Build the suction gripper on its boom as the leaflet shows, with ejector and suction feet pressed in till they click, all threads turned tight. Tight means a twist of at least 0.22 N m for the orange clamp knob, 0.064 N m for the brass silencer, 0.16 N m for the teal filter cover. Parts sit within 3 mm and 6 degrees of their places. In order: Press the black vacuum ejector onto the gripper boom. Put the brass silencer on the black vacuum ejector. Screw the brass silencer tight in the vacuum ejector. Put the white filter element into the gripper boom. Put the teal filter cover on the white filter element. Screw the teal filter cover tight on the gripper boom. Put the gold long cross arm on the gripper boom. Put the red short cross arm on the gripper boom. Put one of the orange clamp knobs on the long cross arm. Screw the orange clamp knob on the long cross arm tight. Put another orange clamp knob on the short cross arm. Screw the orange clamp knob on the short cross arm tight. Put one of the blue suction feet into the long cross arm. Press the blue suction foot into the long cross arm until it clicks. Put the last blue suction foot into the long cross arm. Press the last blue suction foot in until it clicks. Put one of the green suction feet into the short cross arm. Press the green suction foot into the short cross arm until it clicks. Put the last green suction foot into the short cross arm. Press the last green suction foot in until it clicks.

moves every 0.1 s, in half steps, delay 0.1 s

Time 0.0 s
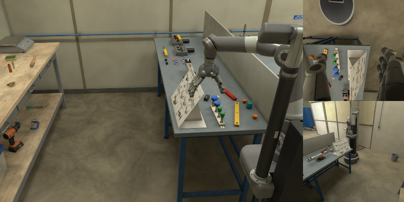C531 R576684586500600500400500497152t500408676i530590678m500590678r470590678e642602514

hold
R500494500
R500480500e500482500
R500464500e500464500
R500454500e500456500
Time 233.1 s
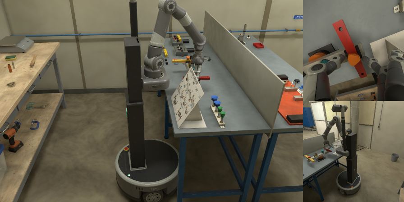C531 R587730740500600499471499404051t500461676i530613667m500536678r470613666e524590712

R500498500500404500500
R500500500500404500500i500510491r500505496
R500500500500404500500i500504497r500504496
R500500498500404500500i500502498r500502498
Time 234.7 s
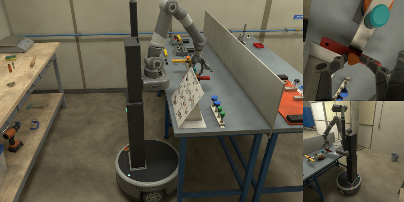C531 R587730740500600500588500547032t500472676i530624657m500527678r470624657e526590707

R500498500500504500500t500526489i500491507m500460481r500492506
R500498498500534500500t500528488i500491507m500459480r500492506
R500498498500574500500i500494504r500492506
R500498498500594500500t500527489i500497502m500460481r500492505
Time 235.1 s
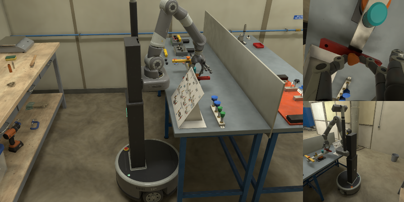C531 R587730740500600500593500536028t500473675i530612668m500525677r470615664e526590708

R500498498500596500500r500492505
R498498498500596500500t500526489r500492505
R498498498500598500500i500502498m500461481r500492505
R498498498500598500500r500492504
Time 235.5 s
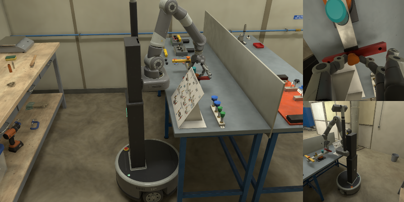C531 R587730739500600500590500456028t500474675i530605672m500525677r470604671e525590709

R498498498500596500500r500493503
R498498498500596500500r500494502
R498498498502596500500
R498498498502596500500
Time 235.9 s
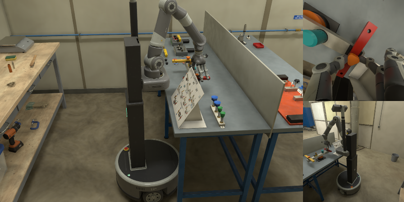C531 R587730739500600500536500407028t500474675i530602674m500525677r470595675e524590710

R498498500500596500500
R498498500500598500500
R498498500500598500500
R498498500500596500500
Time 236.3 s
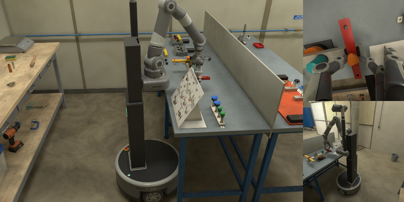C531 R587730739500600500462500407028t500473675i530602674m500525677r470595676e523590712

R498498500500596500500
R498498500500590500500t500520493i500505497m500470488
R498498500500556500500t500507498i500502499m500489497
Rt500499500i500501500m500501500
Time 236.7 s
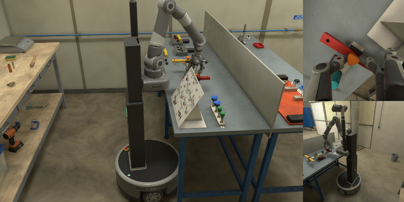C531 R586730739500600500415500448028t500473675i530602674m500525677r470595676e523590713

Rt500498500i500499500m500502500
Rt500497500m500503500
Rt500497500i500498502m500503500
R500500500500494500500t500491500i500510494m500508500r500513493
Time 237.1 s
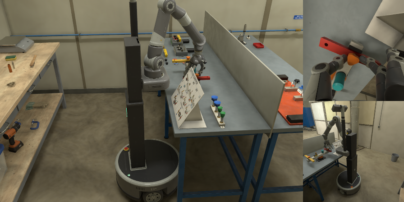C531 R586730739500600500411500455035t500470676i530601674m500528678r470595676e522590713

R502500500500458500500i500516489r500517491
R502500500500420500500t500494500i500513491r500521487
R502500500500404500500i500510492r500514491
R502500502502402500500i500510492r500510493
